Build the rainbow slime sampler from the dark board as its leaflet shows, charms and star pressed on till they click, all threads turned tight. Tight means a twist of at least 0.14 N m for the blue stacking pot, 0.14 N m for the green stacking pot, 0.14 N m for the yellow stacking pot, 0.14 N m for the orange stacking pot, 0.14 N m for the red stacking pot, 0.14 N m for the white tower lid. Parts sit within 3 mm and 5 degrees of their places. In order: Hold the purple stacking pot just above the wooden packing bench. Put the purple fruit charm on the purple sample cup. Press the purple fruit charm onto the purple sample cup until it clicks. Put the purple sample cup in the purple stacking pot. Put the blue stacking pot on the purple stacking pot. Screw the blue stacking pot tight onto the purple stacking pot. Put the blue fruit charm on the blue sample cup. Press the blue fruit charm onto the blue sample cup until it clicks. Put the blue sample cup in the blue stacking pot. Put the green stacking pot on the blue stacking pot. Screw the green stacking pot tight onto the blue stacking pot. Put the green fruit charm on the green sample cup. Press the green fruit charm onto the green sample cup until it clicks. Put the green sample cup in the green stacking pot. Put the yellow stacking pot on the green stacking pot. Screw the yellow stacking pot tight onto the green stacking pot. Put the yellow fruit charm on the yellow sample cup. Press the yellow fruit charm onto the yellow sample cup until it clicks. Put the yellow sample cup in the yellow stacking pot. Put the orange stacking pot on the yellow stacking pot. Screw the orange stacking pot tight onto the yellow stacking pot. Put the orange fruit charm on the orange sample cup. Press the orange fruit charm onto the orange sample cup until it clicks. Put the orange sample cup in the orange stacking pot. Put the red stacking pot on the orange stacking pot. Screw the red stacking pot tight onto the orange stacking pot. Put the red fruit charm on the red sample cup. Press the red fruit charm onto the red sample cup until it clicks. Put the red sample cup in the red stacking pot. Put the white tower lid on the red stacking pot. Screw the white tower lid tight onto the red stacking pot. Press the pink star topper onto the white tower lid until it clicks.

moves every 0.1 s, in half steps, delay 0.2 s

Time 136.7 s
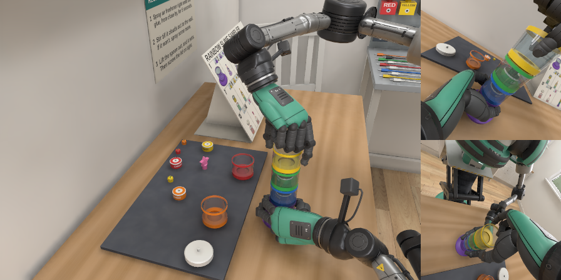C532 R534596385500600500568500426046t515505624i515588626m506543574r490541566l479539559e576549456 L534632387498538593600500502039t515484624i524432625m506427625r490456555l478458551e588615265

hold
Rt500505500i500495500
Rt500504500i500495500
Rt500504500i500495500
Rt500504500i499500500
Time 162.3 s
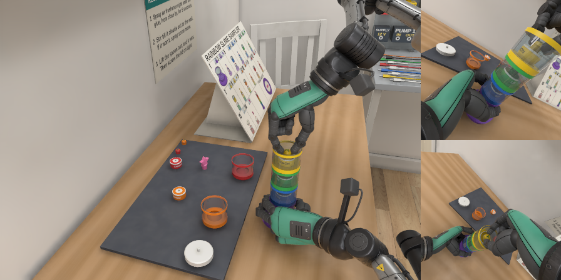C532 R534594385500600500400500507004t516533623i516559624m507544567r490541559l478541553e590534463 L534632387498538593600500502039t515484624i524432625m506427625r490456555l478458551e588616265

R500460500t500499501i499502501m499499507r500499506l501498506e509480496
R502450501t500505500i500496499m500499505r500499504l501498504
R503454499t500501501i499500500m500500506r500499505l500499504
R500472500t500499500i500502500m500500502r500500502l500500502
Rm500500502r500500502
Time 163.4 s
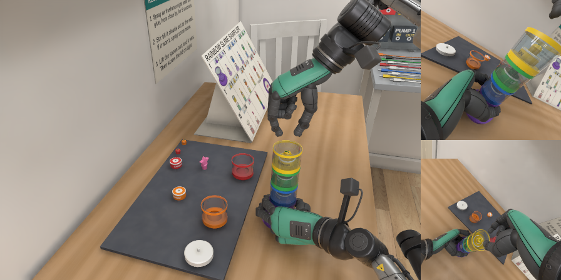C532 R534584385500600500400500507009t515530624i515564625m507543574r490540566l479539560e592531463 L534632387498538593600500502039t515484624i524432625m506427625r490456555l478458551e588615265

R402518494500452500500t500484500i500516500e474520489
R409532495500456500500
R424550496499464502500
R439578497499470502500
R445602497499474502500
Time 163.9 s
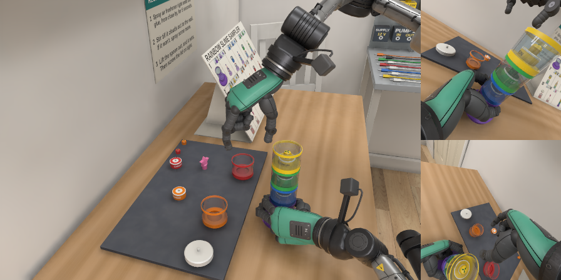C532 R513590383501600501404502473044t515507624i515587625m507543574r490540566l479539560e586535461 L534632387498538593600500502039t515484624i524432625m506427625r490456555l478458551e588615265

R450612497499476502500e468546484
R454608497499478502500e468546480
R467586499499484502500e477536484
R480560499499490502500
R491530500
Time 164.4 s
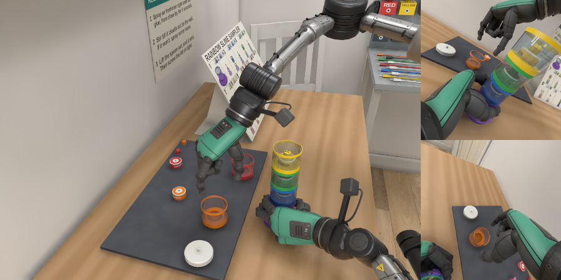C532 R500615383501600501412501452045t515505624i515588625m507543574r490540566l479539560e577547456 L534632387498538593600500502039t515484624i524432625m506427625r490456555l478458551e588615265

R496510498499498502500
hold
hold
R498516499
R495534497
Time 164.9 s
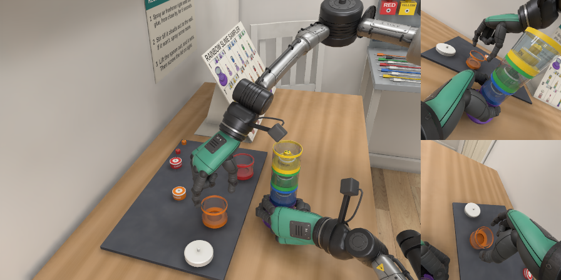C532 R498621382500600500414500449045t515505624i515588625m507543574r490540566l479539560e575550455 L534632387498538593600500502039t515484624i524432625m506427625r490456555l478458551e588615265

R496540496
R496530498499500502500
R500516500
hold
R501500498
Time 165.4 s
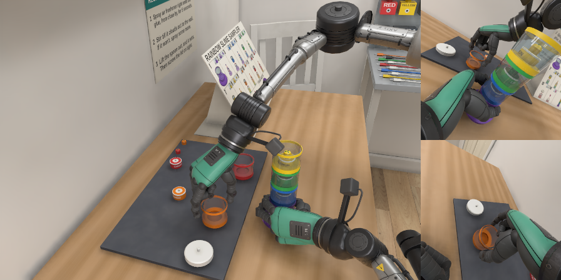C532 R497628382500600500414500449045t515505624i515588625m507543574r490540566l479539560e574554454 L534632387498538593600500502039t515484624i524432625m506427625r490456555l478458551e588615265

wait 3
Rt500507500i500494500
hold
Ri500494500
Rt500504500i500495500
Ri500495500
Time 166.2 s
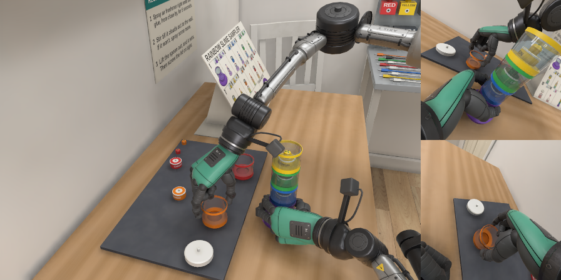C532 R497629382499600500414500449038t515510624i515583625m507543574r490540566l479539560e574554454 L534632387498538593600500502039t515484624i524432625m506427625r490456555l478458551e588615265

Rt500499500i500499500
Rt501506500i501493500m500500499r500500499l500500499
Rt501514499i501486499m500500497r500500497l501500497
Rt501520497i502482497
Rm500500497r500500497l501501497
Rt501521497i502480497m500500497r500500497
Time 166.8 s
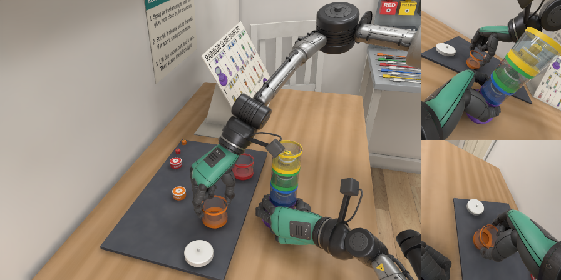C532 R497629382499600500414500449033t515513624i515579625m507544572r490540564l479539558e574554454 L534632387498538593600500502039t515484624i524432625m506427625r490456555l478458551e588615265

Rt501520497m500500497l500500498
Rm500500497r500500497l500500498
Ri502480496m500500497l500500498
Rm500500497r500501497l500501498
R502486501
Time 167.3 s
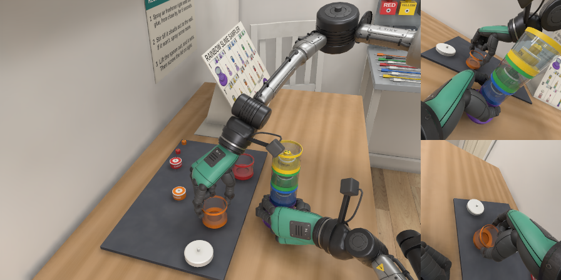C532 R497629382499600500414500449032t515514624i515579626m507544567r490540560l479540554e574554454 L534632387498538593600500502039t515484624i524432625m506427625r490456555l478458551e588615265

R506464501500496500500m500500497r500501498l500501498
R518434500500478500500
R535408502501452498500
R548390502501434498500m500501499r500501499l500501499
R555382503498424499500e526486524
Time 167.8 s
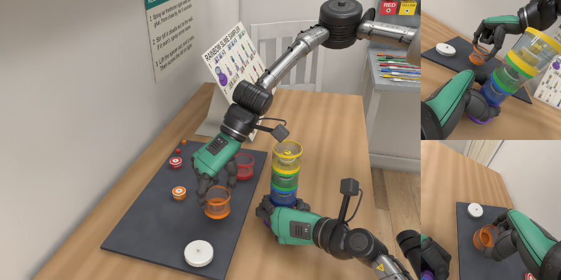C532 R499620382499600500420500440032t515513624i515578625m507544563r490541557l478541551e576552456 L534632387498538593600500502039t515484624i524432625m506427625r490456555l478458551e588615265

R557382502498422499500e516482512
R555382503499424497500r499502500
R550398503499432497500
R542424501499442497500
R542452501501442498500
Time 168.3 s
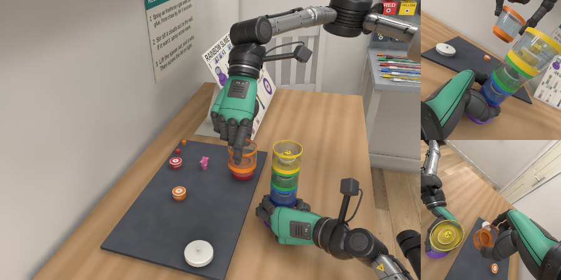C532 R513590383499600500473500404033t515513624i515578625m507545562r490543556l478542551e581547461 L534632387498538593600500502039t515484624i524432625m506427625r490456555l478458551e588615265

R550472503501430498500e482498482
R559482503502420496500e479500479
R562482502502414496500e477502475
R555484503501422498500e478500476
R541490503501442498500e483498480
